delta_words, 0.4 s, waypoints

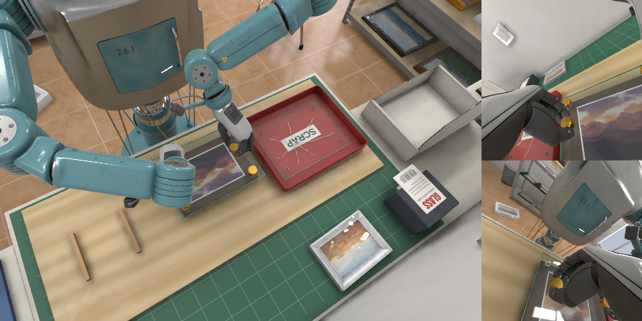R -114 677 296, 1 100 0, -18 0 98, 16, tips 15 29 124, 25 61 126, 6 60 125. L 26 677 378, 0 100 -1, -83 1 56, 16, tips 16 -30 124, 25 -62 125, 6 -60 126. Base. Camera 768, 6 89 45, 100 -6 0

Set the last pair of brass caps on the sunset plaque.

R left 35 down 7 away 41 ccw 29 close 15t502516495i498490497m500493497 L left 16 down 7 away 53 ccw 15 close 15t501484495i498508498m500508497 B500500500
